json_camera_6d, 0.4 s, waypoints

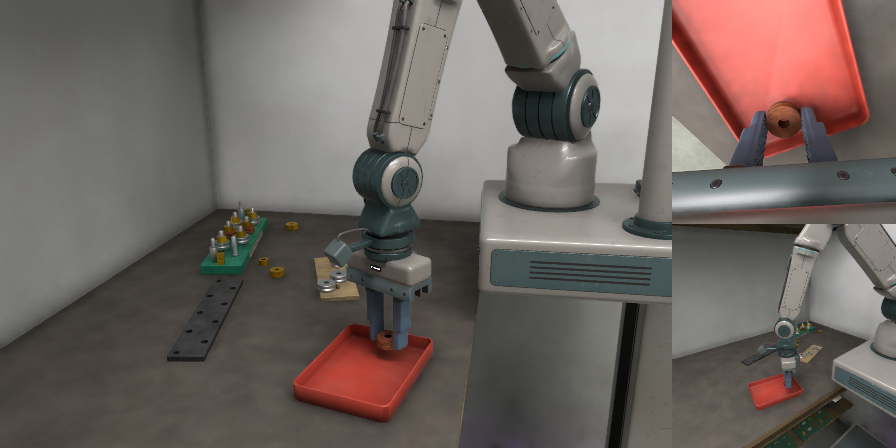R 72 153 863, 3 95 31, -71 -19 67, 31. Base. Camera 1252, -3 -95 -31
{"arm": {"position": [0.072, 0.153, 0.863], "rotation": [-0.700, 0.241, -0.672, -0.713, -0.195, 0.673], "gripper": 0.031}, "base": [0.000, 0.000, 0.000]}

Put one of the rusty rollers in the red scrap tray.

{"arm": {"position": [0.072, 0.172, 0.868], "rotation": [-0.700, 0.241, -0.673, -0.714, -0.194, 0.673], "gripper": 0.041}, "base": [0.000, 0.000, 0.000]}
